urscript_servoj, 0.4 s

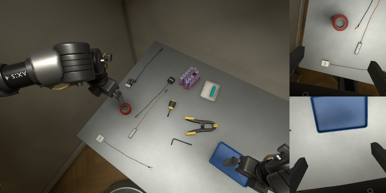R joints 125 26 -126 89 -72 32 149, 574 -268 193, 0 0 -100, 0 -100 0, 110. L joints 131 24 -128 86 -74 38 144, 569 277 247, 0 0 -100, 0 -100 0, 110. Torso joints 661. Base. Camera 437 -16 793, 32 28 -90, 52 -85 -7
servoj([2.1821, 0.4462, -2.1946, 1.5521, -1.2522, 0.5507, 2.5919]) # right
rq_move(0) # right
servoj([2.2942, 0.4258, -2.2403, 1.5057, -1.2991, 0.6664, 2.5187]) # left
rq_move(0) # left
set_torso([0.661])
set_base([0.000, 0.000, 0.0000])

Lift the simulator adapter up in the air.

servoj([2.1736, 0.4273, -2.1995, 1.5238, -1.2527, 0.5604, 2.5817]) # right
servoj([2.2847, 0.4251, -2.2502, 1.4873, -1.2964, 0.6698, 2.5011]) # left
set_base([0.038, 0.002, 0.0874])
